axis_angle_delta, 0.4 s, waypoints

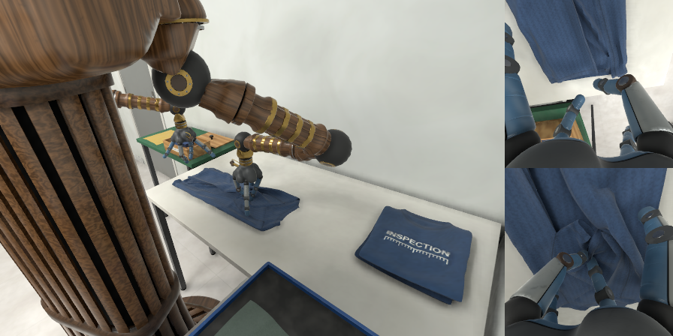R 483 -212 27, 0 0 -100, 23 -97 0, 0, tips 0 -12 182, 117 0 176, 0 6 182, -117 0 176. L 633 186 129, 0 0 -100, -99 -15 0, 30, tips 0 25 179, 145 0 158, 0 -25 179, -140 0 163. Base. Camera -422 -579 694, 83 31 -47, 31 -95 -8

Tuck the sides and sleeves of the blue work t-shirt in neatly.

right position: -0.3 0.1 1.5; rotation: 0.53 0.38 -0.76 0.1; thumb: 0.0 3.0 -2.0; index: -0.2 0.0 0.1; middle: 0.0 -3.9 -2.8; ring: 0.2 0.0 0.1
left position: 0.0 0.0 0.0; gripper: 3.1; thumb: 0.0 0.1 0.0; index: 0.0 0.0 0.0; middle: 0.0 0.0 0.0; ring: -0.6 0.0 -0.6
base: 0.0 0.0 0.0
